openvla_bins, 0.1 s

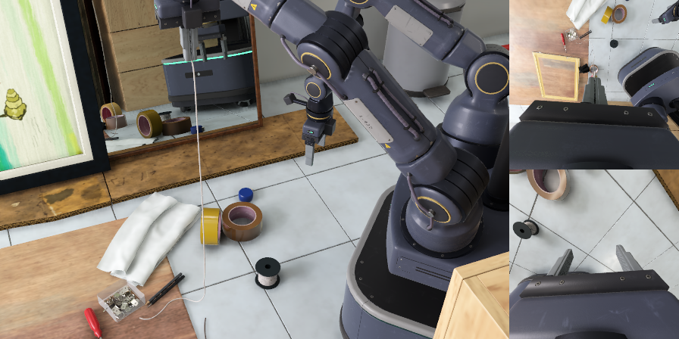R 166 -50 1900, -1 75 66, 42 -60 69, 82. L -122 -220 1314, -1 75 66, 95 -21 25, 0. Camera 1465, 1 -75 -66

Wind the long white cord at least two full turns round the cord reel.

128 128 128 128 128 128 190 128 128 128 128 128 128 0
